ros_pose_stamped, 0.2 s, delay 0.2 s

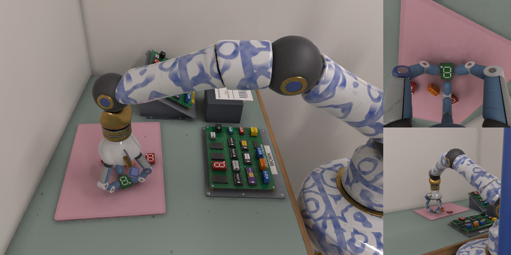R 659 -18 14, 0 0 -100, 100 -4 0, 33, tips 0 -24 133, 21 12 133, -21 12 132. Base. Camera 534 484 594, -5 -78 -63, -100 1 6
pose: {position: {x: 0.6591, y: -0.0180, z: 0.0138}, orientation: {x: -0.720, y: -0.694, z: 0.000, w: 0.002}}
gripper: {position: 0.0325}
thumb: {thumb_x: 0.0000, thumb_y: -0.0243, thumb_z: 0.1330}
index: {index_x: 0.0209, index_y: 0.0123, index_z: 0.1328}
middle: {middle_x: -0.0209, middle_y: 0.0124, middle_z: 0.1324}
base: {forward: 0.0000, left: 0.0000, turn_left: 0.000}

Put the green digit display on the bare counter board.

gripper: {position: 0.0260}
thumb: {thumb_x: 0.0000, thumb_y: -0.0188, thumb_z: 0.1318}
index: {index_x: 0.0168, index_y: 0.0094, index_z: 0.1309}
middle: {middle_x: -0.0209, middle_y: 0.0125, middle_z: 0.1323}
base: {forward: 0.0000, left: 0.0002, turn_left: 0.000}
